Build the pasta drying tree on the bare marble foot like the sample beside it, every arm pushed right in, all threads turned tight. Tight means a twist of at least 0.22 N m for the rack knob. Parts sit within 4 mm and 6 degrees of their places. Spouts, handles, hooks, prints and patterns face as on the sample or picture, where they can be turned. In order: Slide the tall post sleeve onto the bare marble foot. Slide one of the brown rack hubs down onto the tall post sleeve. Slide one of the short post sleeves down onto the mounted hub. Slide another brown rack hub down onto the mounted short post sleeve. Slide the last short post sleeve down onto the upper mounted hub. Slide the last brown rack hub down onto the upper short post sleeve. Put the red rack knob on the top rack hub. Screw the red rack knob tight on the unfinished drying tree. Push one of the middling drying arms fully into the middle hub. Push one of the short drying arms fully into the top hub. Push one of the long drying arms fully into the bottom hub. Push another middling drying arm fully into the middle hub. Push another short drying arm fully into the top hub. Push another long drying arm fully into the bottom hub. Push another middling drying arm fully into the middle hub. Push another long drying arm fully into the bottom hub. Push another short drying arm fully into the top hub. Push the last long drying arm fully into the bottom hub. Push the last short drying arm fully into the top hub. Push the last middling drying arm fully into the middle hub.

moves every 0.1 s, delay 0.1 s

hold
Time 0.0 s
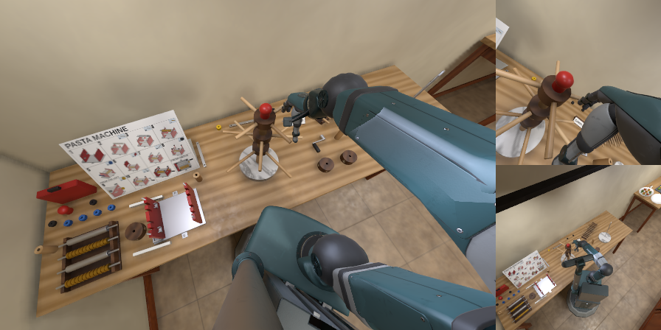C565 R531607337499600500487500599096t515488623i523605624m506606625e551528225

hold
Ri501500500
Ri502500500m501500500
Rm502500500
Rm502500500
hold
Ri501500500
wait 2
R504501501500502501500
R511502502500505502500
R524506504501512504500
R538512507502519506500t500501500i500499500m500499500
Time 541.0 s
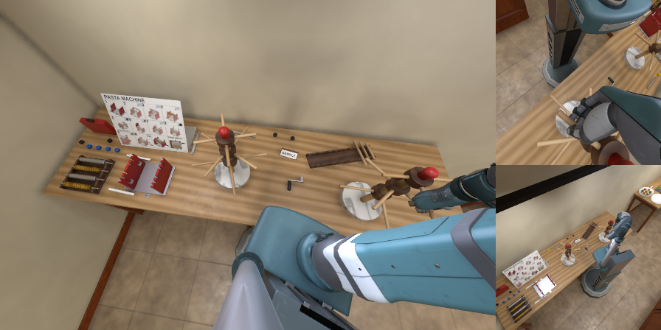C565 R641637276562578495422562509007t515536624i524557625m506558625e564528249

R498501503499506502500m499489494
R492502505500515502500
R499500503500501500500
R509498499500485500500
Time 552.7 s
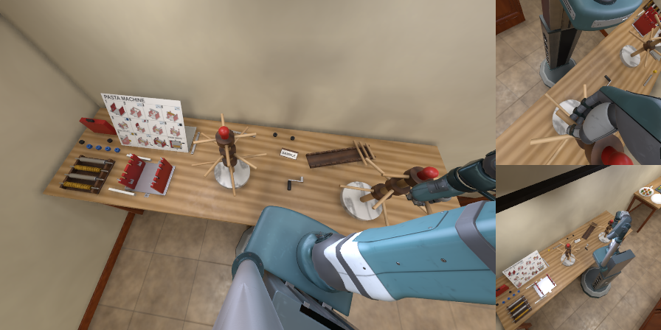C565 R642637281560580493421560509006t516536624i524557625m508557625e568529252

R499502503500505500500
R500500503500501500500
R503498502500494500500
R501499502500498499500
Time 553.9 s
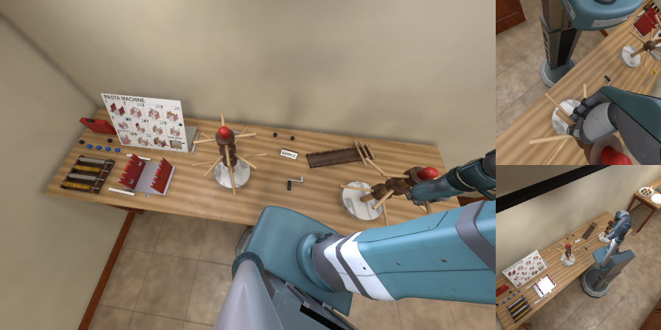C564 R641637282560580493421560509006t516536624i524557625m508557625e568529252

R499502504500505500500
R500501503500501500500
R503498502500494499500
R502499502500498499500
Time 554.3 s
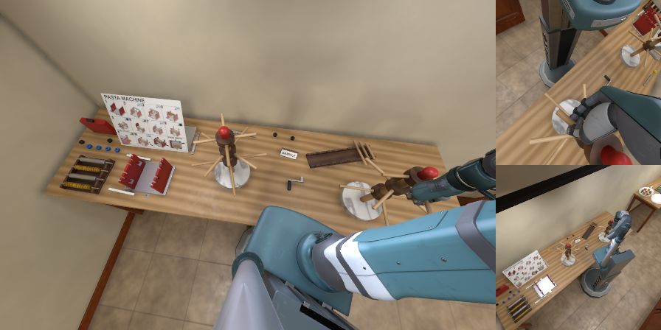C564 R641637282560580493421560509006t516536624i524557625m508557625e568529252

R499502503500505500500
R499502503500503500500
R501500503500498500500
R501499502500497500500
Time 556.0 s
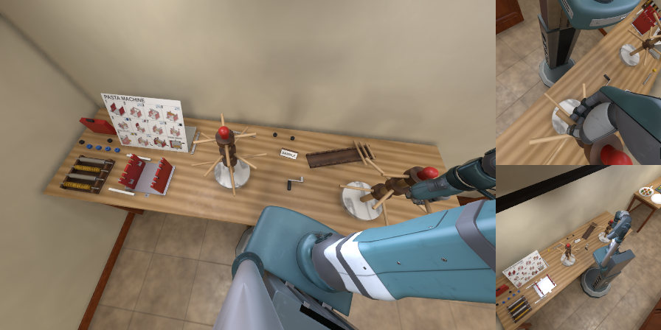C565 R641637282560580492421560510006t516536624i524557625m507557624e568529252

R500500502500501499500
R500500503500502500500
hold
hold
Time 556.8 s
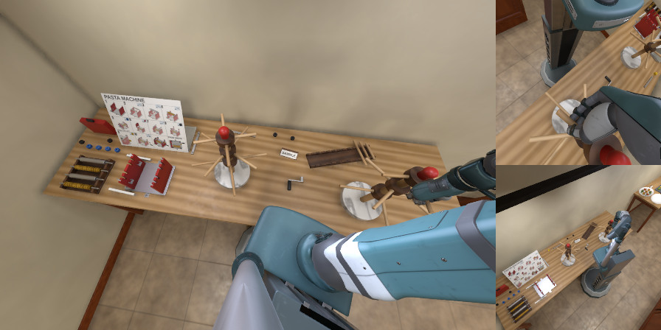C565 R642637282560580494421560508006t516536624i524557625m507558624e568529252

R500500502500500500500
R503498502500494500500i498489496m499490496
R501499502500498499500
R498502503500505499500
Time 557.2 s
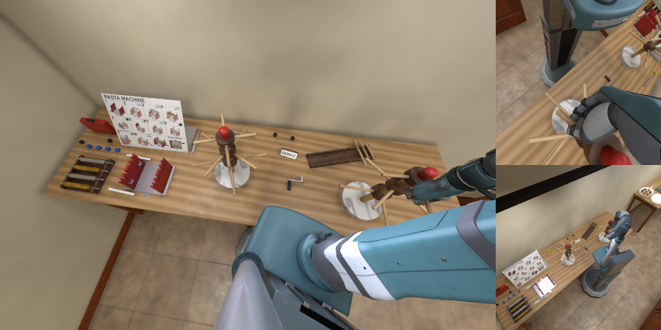C565 R642637282560580494421560508006t516536624i524557625m507558624e568529252

R500501503500501500500
R503498502500494500500
R502498502500496500500
R500500502500501500500
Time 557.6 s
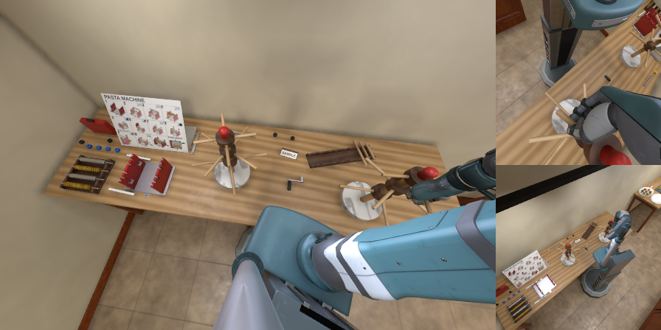C565 R642637282560580494421561508006t516537624i524557625m507558625e568529252

R500501503
hold
hold
R500500502500502500500
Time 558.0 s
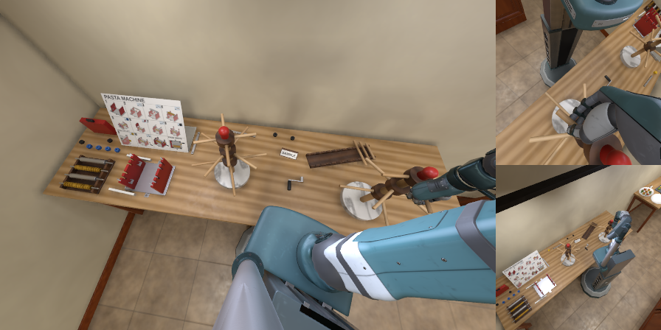C564 R642637282560580493421561509006t516536624i524557625m507558625e568529252

R499500501500503500500t498517493i498491496m499492496
R499500501500502500500t499506498i499497499m500497499
R499500501t500499500i500501500m500501500
Rt501497500i500504500m500503500
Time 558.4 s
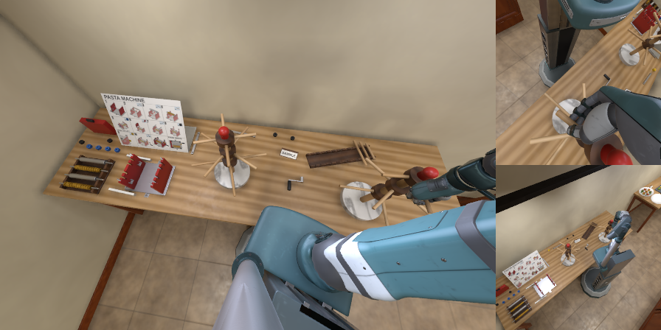C565 R641637282560580491421561512007t515536624i523557625m507558625e568529252

Rt500497500i500505500m500504500
hold
Ri500502500
Rt500499500
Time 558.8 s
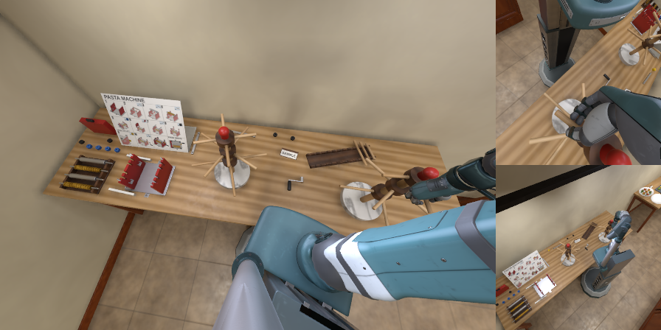C565 R641637282560580491421561512015t516532624i523562625m507562625e568529252

R500500499m499500500
R498497495
R495494491
R492492490500499500500
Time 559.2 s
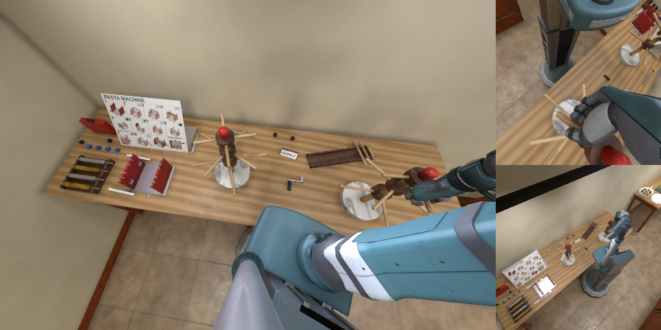C565 R640636280560580491421561512016t516531624i523562625m507562625e567529251

R490490494500498499500
R484484507501494499500
R478478521501490499500
R477478534501488499500
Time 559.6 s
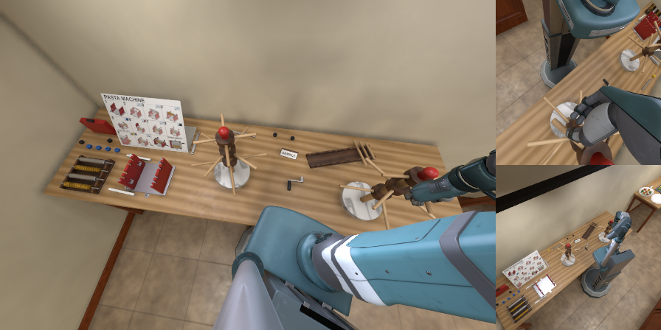C565 R635630282561579496421562507016t516531624i523562625m506562625e559527248

R480482544501487499500
R486490551500487500500
R492498554500489500500
R498508555500491500500
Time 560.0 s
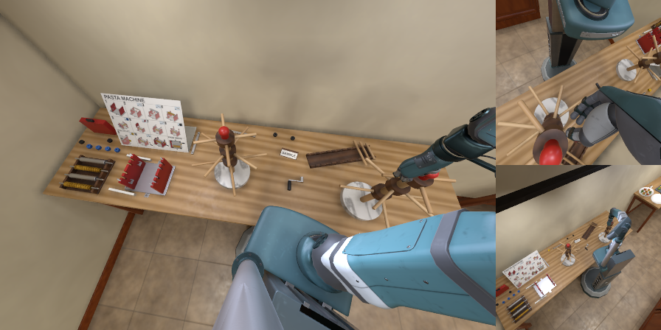C565 R627623302562578508422562493016t516531624i523562625m506562625e556527248

R502517554499493501500
R507525551499495501500
R512531548
R515535543500499500500
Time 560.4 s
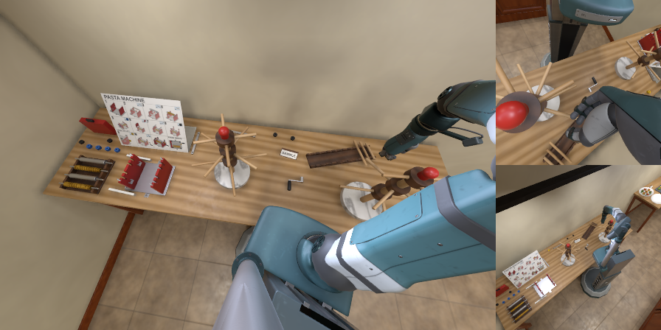C565 R629632324560579513422561485016t516531624i523562625m506562625e567531263

R517539539500499500500
R519542536500500500500
R519543533
R520544531
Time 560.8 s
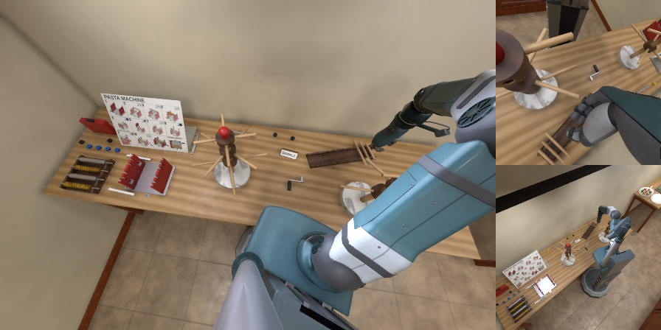C565 R636648341559580512422560484016t516531624i523562625m506562625e579542281

R521546529500501500500
R521547526500502500500
R522548525
R522548524501501499500
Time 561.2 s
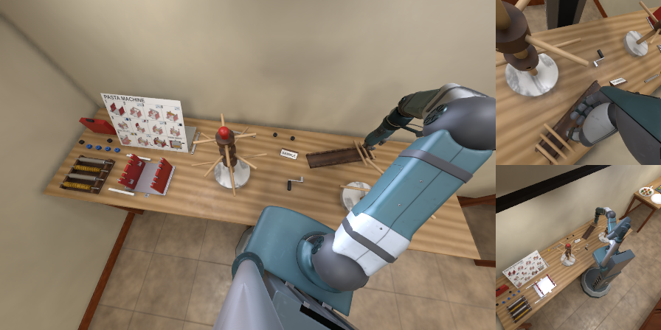C565 R645668353559580510421560485016t516531624i523562625m506562625e590559295

R522549522501502499500
R522550520
R521550519501501500500
R518546515501502500500
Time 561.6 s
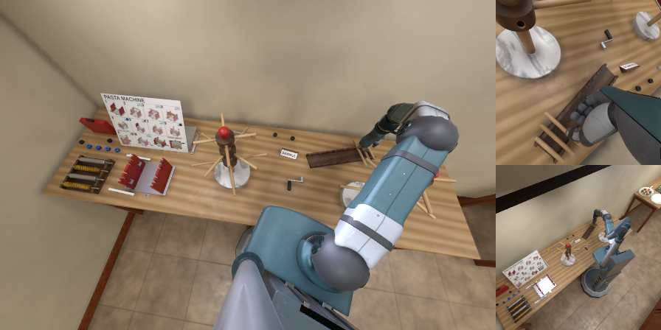C565 R655689363559580509421560487016t516531624i523562625m506562625e598581304

R514540511
R509528506
R504517502
R501507501
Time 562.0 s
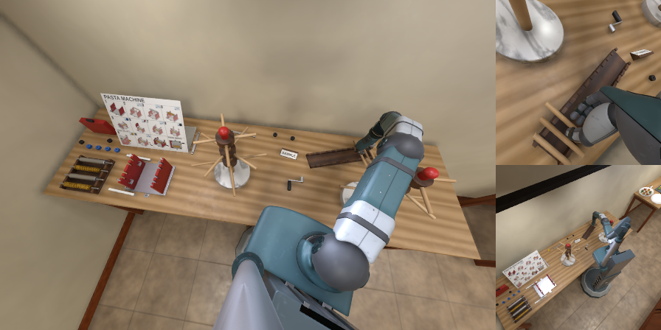C565 R660704367559580509421560488016t516531624i523562625m506562625e602602308

R500502500
R500501500500500500500
hold
hold
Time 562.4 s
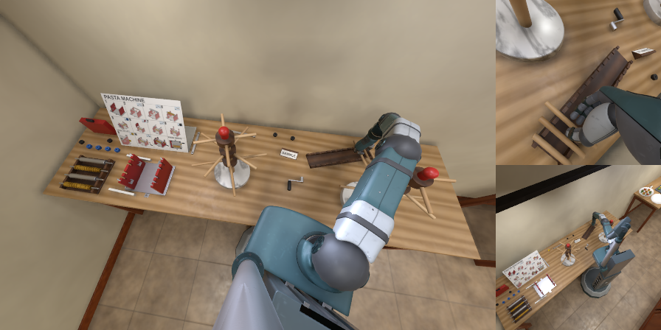C565 R660705367560580509421560488016t516531624i523562625m506562625e602604308

R500504499
R500508499
R500511500
R500513500
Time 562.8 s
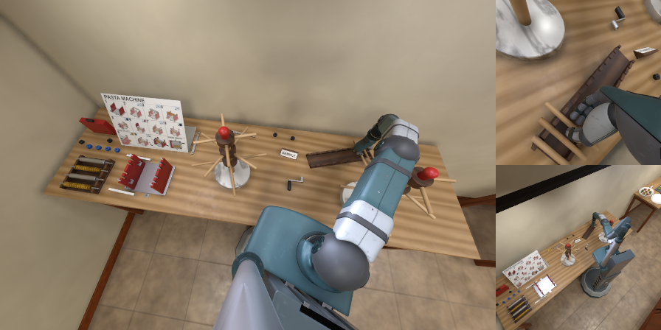C565 R660707367560580509421560488016t516531624i523562625m506562625e602606308

R501514499
R502513500
R503513500
R504512501
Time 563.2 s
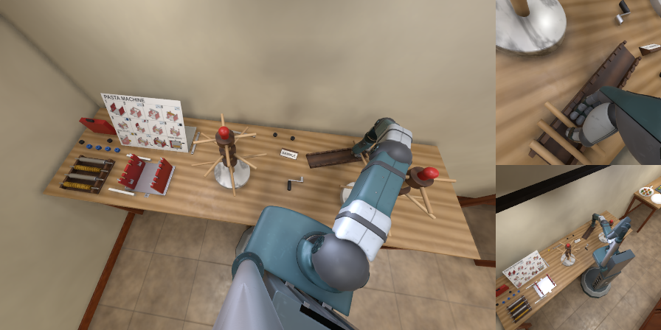C565 R661713367559580509421560488016t516531624i523562625m506562625e602612308

R504508501
R502504500
R501502500
R501501500500499500500
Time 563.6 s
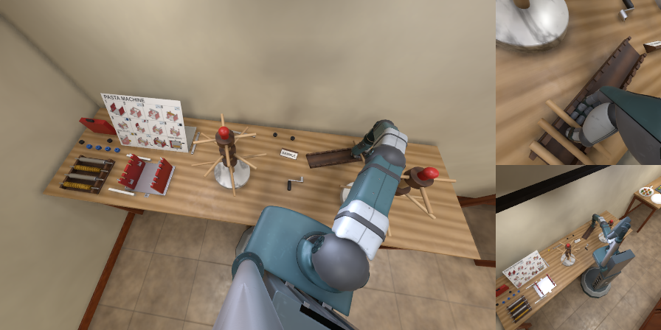C565 R662716367560580509421560488016t516531624i523562625m506562625e603618308

hold
hold
Rt500505500i500496500m500495500
hold
Ri500496500
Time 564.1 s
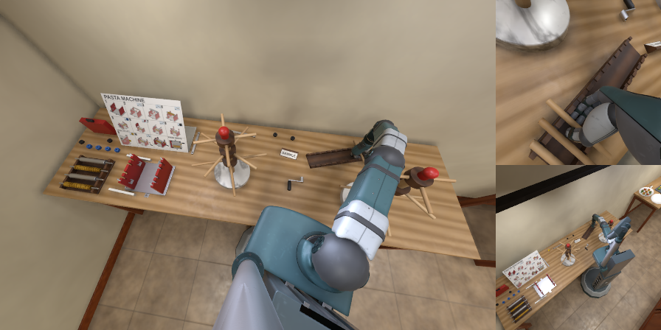C565 R662716367559580509421560488015t516532624i523562625m506561625e603618308

Rt499501500i500495500m500501500
Rt500504499i500499500m500498499
Rt501511496i499496498m500495497
Rt502518494i499493497m499491497
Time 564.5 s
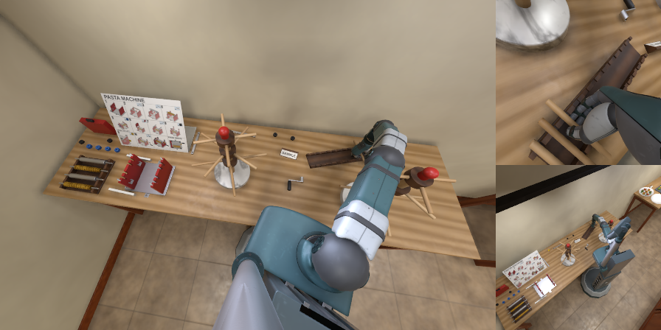C565 R662716367559580509421560488010t515534625i524558626m507559625e603618308

Rt502518493i499492496m499491496
Rt501512496i499494498m499494498
hold
hold
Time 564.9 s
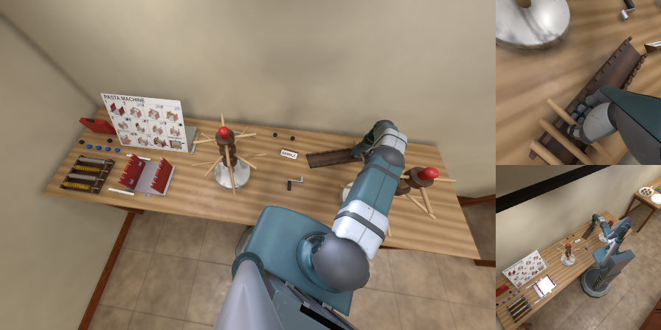C565 R662716367559580509421560488007t516536624i524558625m506558625e603618308

R499493499500502500500
R498485498501505500500
R494479495501515499500m500494497
R491478492501525500500
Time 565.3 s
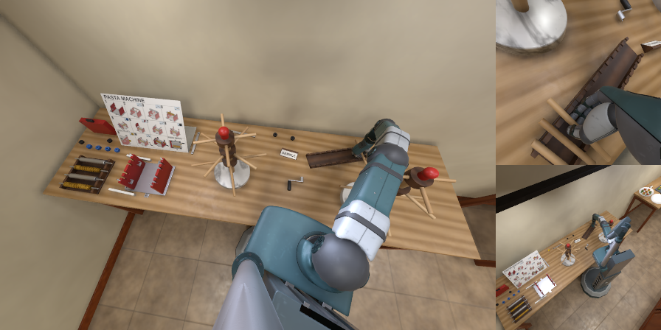C565 R662713367560580507421560491007t516536624i523559625m506558625e603614308

R492481492501530500500t501514495i499493498m500493497
R494486493501532500500t501516494i499492497m499492497
R496490494500532500500t501517494
R497491494500532501500m499492496
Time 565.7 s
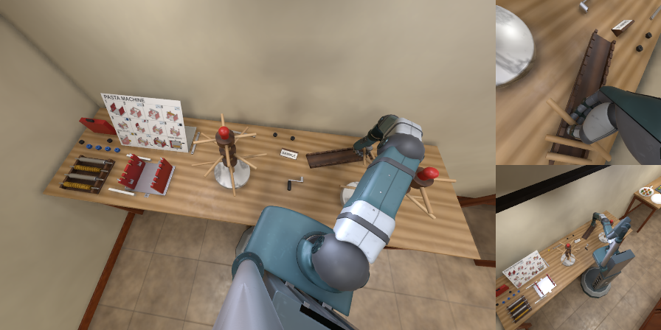C565 R658705362559579483425561525007t516536624i524558625m506558625e602602308

R498491494500531501500
R499491494500531501500
R501491494500532500500t501514495i499493498m500493497
R502491495500531500500t501512496i499494498m500494498
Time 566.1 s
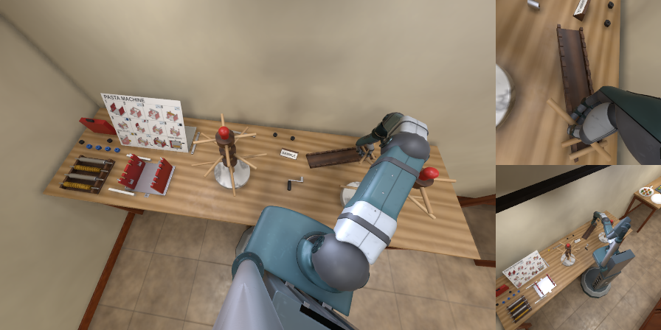C565 R657701359543580458445560558007t515536624i524558625m506558625e603600307

R502491494500531500500t501511496m500495498
R502491493500531501500
R502491493500532501500m500494497
R502491493500532500500
